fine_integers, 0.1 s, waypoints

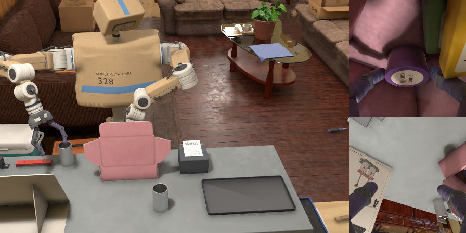R 488 -277 186, 31 33 -89, -58 81 10, 82, tips 0 -50 146, 0 49 147. L 437 -38 33, 30 -40 -87, 80 60 0, 56, tips 0 36 146, 0 -37 146. Base. Camera 1888 3 1142, -85 12 -52, 14 99 0
48761,-27665,18578,-7930,25976,3258,8233,0,-4984,14626,0,4909,14685,43659,-3766,3292,11942,23713,-3176,5648,0,3625,14562,0,-3682,14643,0,0,0

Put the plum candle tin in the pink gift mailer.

48314,-25909,19607,-6859,26355,3653,8243,0,-5013,14625,0,4954,14683,43632,-3752,3693,11938,23757,-3186,6711,0,4572,14565,0,-4527,14648,0,0,-1
